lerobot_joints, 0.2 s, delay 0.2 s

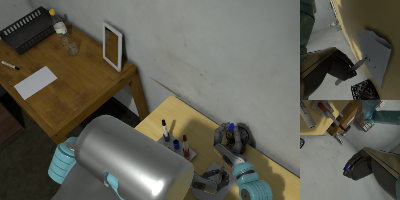R joints 17 23 -29 127 52 -28 -111, 493 -26 994, 96 29 4, -29 96 4, 9, tips 16 34 124, 22 58 125, 4 58 126. L joints 47 29 -96 112 -39 -42 13, 420 -35 780, 90 -13 -42, 12 99 -5, 11, tips 15 -33 124, 21 -59 125, 4 -59 125. Torso joints 262. Base. Camera 1 -228 1836, 42 47 -78, 60 -79 -16
{"right_j1.pos": 16.6, "right_j2.pos": 23.1, "right_j3.pos": -28.8, "right_j4.pos": 127.1, "right_j5.pos": 52.0, "right_j6.pos": -27.8, "right_j7.pos": -111.0, "right_grip.pos": 10, "right_thumb_x.pos": 15.6, "right_thumb_y.pos": 33.7, "right_thumb_z.pos": 124.5, "right_index_x.pos": 21.5, "right_index_y.pos": 57.7, "right_index_z.pos": 125.3, "right_middle_x.pos": 4.3, "right_middle_y.pos": 58.0, "right_middle_z.pos": 125.7, "left_j1.pos": 47.3, "left_j2.pos": 29.5, "left_j3.pos": -96.1, "left_j4.pos": 111.6, "left_j5.pos": -39.1, "left_j6.pos": -41.9, "left_j7.pos": 12.8, "left_grip.pos": 11, "left_thumb_x.pos": 14.7, "left_thumb_y.pos": -33.5, "left_thumb_z.pos": 124.4, "left_index_x.pos": 20.7, "left_index_y.pos": -59.2, "left_index_z.pos": 124.8, "left_middle_x.pos": 3.6, "left_middle_y.pos": -59.4, "left_middle_z.pos": 124.9, "t1.pos": 262.1, "forward.pos": 0.0, "left.pos": 0.0, "turn_left.pos": 0.0}

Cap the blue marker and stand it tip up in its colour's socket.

{"right_j1.pos": 16.6, "right_j2.pos": 23.1, "right_j3.pos": -28.8, "right_j4.pos": 127.1, "right_j5.pos": 52.0, "right_j6.pos": -27.8, "right_j7.pos": -111.0, "right_grip.pos": 0, "right_thumb_x.pos": 17.5, "right_thumb_y.pos": 49.8, "right_thumb_z.pos": 119.4, "right_index_x.pos": 20.6, "right_index_y.pos": 46.7, "right_index_z.pos": 121.3, "right_middle_x.pos": 4.5, "right_middle_y.pos": 52.2, "right_middle_z.pos": 123.3, "left_j1.pos": 48.5, "left_j2.pos": 29.8, "left_j3.pos": -96.1, "left_j4.pos": 113.2, "left_j5.pos": -37.0, "left_j6.pos": -42.7, "left_j7.pos": 11.4, "left_grip.pos": 0, "left_thumb_x.pos": 14.3, "left_thumb_y.pos": -47.1, "left_thumb_z.pos": 120.3, "left_index_x.pos": 20.4, "left_index_y.pos": -53.1, "left_index_z.pos": 122.7, "left_middle_x.pos": 4.0, "left_middle_y.pos": -54.2, "left_middle_z.pos": 122.7, "t1.pos": 262.1, "forward.pos": 0.0, "left.pos": 0.3, "turn_left.pos": 0.0}
